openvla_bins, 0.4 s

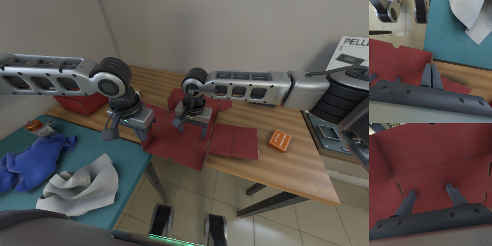R 28 36 474, 0 67 74, -94 -25 23, 76. L -138 44 405, 2 64 77, -94 -26 23, 2. Base. Head 9 48. Camera 391, 0 -67 -74

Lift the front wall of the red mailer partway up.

128 128 128 128 128 128 176 137 103 135 103 122 134 0 128 128 128 128 128
